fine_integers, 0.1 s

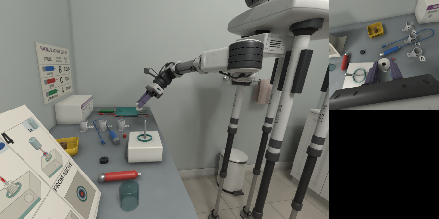R 738 -35 186, 69 8 -72, 12 -99 0, 30. Base. Camera 791 715 367, -22 -94 -26, -98 21 5
73765,-3474,18554,-28635,-1740,-11673,3000,0,0,0

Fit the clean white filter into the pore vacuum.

73159,1911,19554,-28202,-3077,-11497,10,1,7,-1
